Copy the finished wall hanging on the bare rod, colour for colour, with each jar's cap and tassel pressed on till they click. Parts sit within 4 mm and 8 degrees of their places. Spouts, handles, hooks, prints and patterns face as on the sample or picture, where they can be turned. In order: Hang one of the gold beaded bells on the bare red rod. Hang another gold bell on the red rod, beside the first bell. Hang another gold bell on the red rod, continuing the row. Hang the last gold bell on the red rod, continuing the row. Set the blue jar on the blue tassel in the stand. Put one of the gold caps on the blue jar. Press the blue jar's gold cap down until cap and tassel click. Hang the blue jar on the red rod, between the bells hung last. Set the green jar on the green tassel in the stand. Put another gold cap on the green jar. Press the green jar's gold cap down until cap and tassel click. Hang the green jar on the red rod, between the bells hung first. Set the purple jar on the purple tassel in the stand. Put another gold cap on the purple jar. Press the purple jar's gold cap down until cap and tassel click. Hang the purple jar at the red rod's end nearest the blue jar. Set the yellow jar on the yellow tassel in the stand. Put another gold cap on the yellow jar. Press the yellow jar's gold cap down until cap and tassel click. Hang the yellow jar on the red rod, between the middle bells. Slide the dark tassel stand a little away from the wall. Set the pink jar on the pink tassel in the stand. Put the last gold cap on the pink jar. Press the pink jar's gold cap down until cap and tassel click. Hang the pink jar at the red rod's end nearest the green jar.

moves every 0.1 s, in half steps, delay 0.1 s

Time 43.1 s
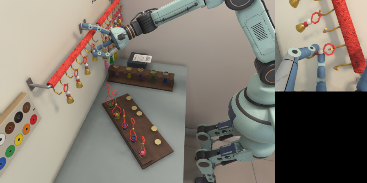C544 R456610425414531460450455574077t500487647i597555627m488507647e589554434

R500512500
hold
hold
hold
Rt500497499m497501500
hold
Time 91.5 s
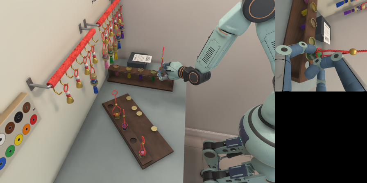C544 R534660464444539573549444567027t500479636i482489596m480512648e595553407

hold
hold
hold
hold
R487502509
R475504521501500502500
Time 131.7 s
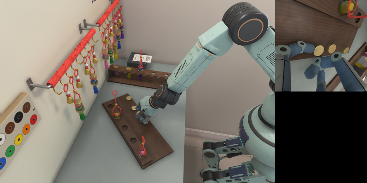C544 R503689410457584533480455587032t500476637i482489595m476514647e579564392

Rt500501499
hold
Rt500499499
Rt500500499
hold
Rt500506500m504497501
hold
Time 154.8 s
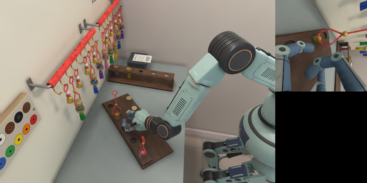C544 R487681399430540559531443576033t500475637i482489595m476514647e570579376

R484506509
R470510516
R459512520501498502500
R455514522
R462510518
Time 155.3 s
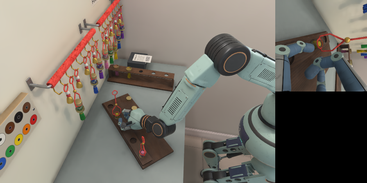C544 R481683402429540559531443576033t500475637i482489595m476514647e567583378

R474506514
R486502508
hold
R500500500
hold
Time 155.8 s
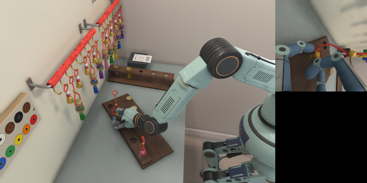C544 R475685405429540558531443576033t500475637i482489595m475514647e565587380

Rt500505500m504498501
hold
hold
Rm505497499
Rt500502499m506496499
Rt500501499
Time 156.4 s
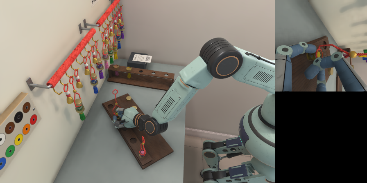C544 R475685405429540558531443576028t500480637i482489595m478513648e565587380

Rt500500499
hold
Rt500500499
hold
hold
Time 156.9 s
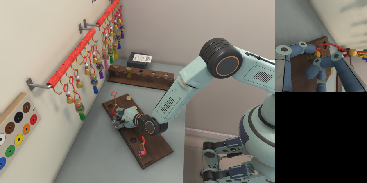C544 R475685405429540558531443576027t500478637i482489595m481512648e565587380

R500488500
R501474502
R503460510500498500500
R508450523500496500500
R516456546500494500500
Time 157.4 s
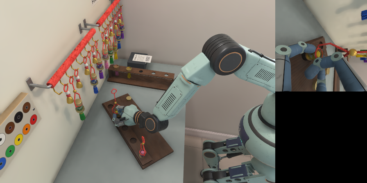C544 R475679406429540558531443576027t500478636i482489595m481512648e567582381

R526468568500490500500
R532478583500486500500
R534480591500484500500
R535480597500484500500
R536480596500486500500
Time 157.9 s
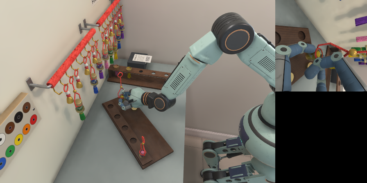C544 R482671425423540550522443579027t500478636i482489595m481512648e574571394

R535482595500486500500
R534482595498484501500
R535480597498484501500
R537480598500484500500
R535480595501484502500
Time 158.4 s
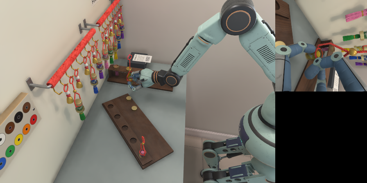C544 R492666451416540538511445583027t500478636i482489595m481512648e583564412

R533482594500484500500
R533482589500484500500
R532484583500486500500
R523488563500488500500
R513492536
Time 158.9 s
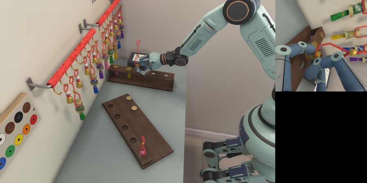C544 R501661475412539525499445584027t500478636i482489595m481512648e592563427

R507496517
hold
hold
R497500499500498500500
hold
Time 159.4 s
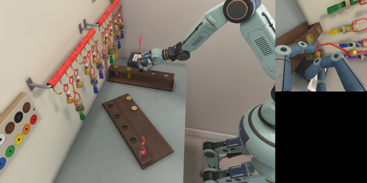C544 R503660480411540523497445583027t500478636i482489595m481512648e593564430

hold
R486502499
R468504499497500499500
R454510500
R448510501496502497500
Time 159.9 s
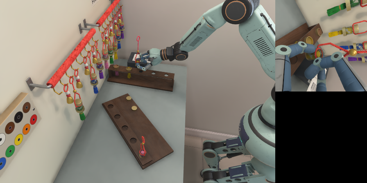C544 R499660480411540522496446584027t500478636i482489595m481512648e592565430

R450510500495502498500
R462512500
R475516500
R489518501
R497518499
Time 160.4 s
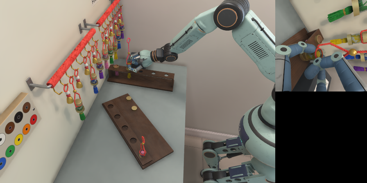C544 R488664480412541521496448585027t500478636i482489595m481512648e586571431

R500516500
R500508500
R500502500499500498500
hold
hold
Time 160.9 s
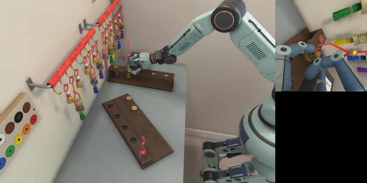C544 R487667480412542521496448586027t500478636i482489595m481512648e585573431

Rt500499502m496502500
Rt500499501
Rt500499499m496501499
Rt500500499m496501499
hold
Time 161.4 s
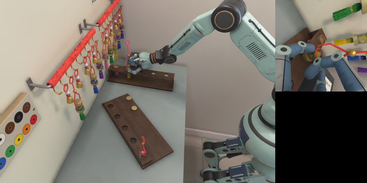C544 R487667480412542521496448586030t500477637i482489595m478513648e585573431

hold
hold
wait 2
R516500500
R533498498
R546496493
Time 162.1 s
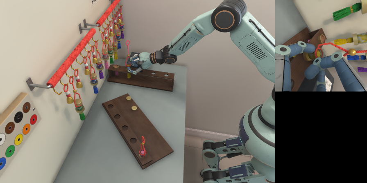C544 R488667480412542521496449586032t500477637i482489595m475514647e585573431

R555494484501500497500
R544494467500502491500
R527496449497504486500
R513500424497508479500
R510502406497510474500
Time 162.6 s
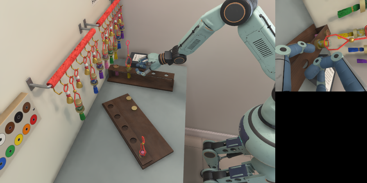C544 R500666473415547522494449586032t500477637i482489595m475514647e590564427

R507506396498510471500
R508510398498508471500
R508516402497508474500
R509520411497508477500
R508522418497508477500
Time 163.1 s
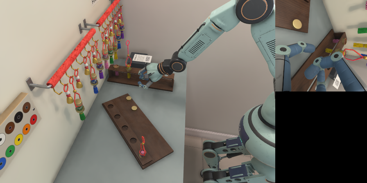C544 R503668447431566528490452587032t500477637i482489595m475514647e592555410

R506524424497508479500
R505524429498506480500
R505528429498506480500
R507534425497508479500
R509530436497506481500
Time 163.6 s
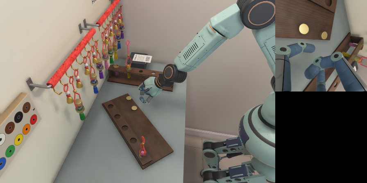C544 R505675426447579531487456589032t500477637i482489595m475514647e589555400

R507522455497504486500
R504514475
R501506490
hold
hold
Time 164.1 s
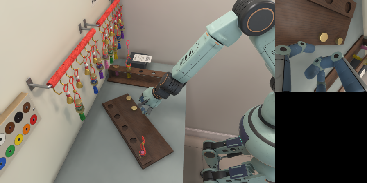C544 R507680415456584532485459590032t500477637i482489595m475514647e586558395

hold
hold
R487508505502502499500
R473520510504502498500
R461530512504500495500
R456534515507500496500
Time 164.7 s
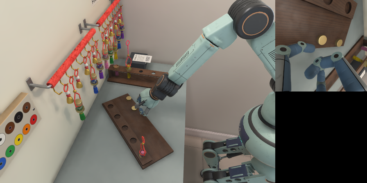C544 R503683417458584533485457589032t500477637i482489595m475514647e584560395

R463528511
R474522507
R489510504500500500500
hold
R500500500
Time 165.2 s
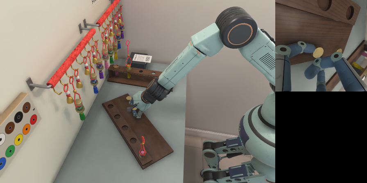C544 R496689419459584536485455588032t500477637i482489595m475514647e576568395

hold
Rt500505500m504498501
hold
hold
Rm504497500
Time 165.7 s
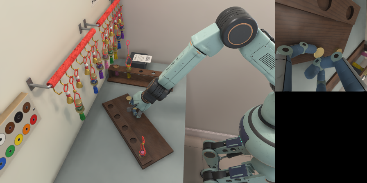C544 R496689419459584536485455588028t500481637i482489595m477514648e576568396

Rt500502499m504496500
hold
hold
Rt500501499
hold
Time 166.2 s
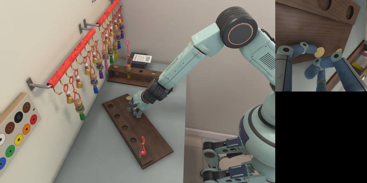C544 R496689419459584536485455588027t500481637i482489595m479513649e576568395

Rt500500499
hold
Rt500501499
Rt500502498
R498500501t500503498
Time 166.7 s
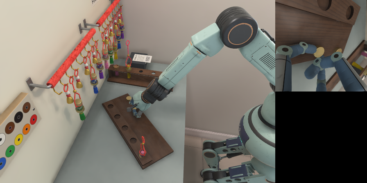C544 R496689419459584536485455588027t500480636i482489595m479513649e576568395

R498490501t500504498
R498476501t500505497
R500458509501504502500t500506497
R503446521502506504500t500506497
R503446546504512507500
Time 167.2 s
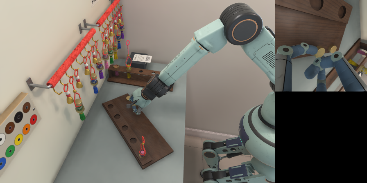C544 R496682420459583537487455588026t500483634i482489595m478514650e579566396

R503456569507518510500t500503498
R504460582508520511500t500501499
R505462588508522514500
R503464589508524514500
R502466588509522513500
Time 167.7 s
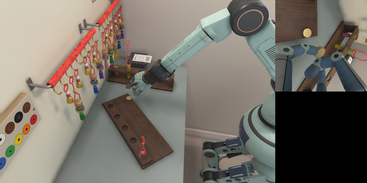C544 R497670441458577549507449586026t500484634i482489595m477515650e584561401

R505466588509522513500
R505466588509522513500
R503466585509522513500
R504470578508520511500
R501478556507514508500
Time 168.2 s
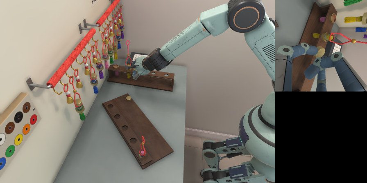C544 R498661465461567563531445578026t500484634i482489595m477515650e585561407

R501486536505510504500
R500492516
R500498504501502502500
hold
hold
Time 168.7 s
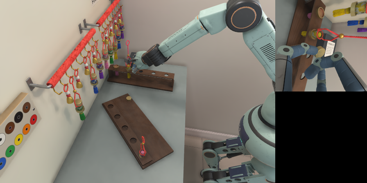C544 R498658472463564567537444574026t500484634i482489595m477515650e585562409

R494502501505502497500
R488504502509506495500
R481506503511510494500
R480506504511510494500
R470508516509508495500
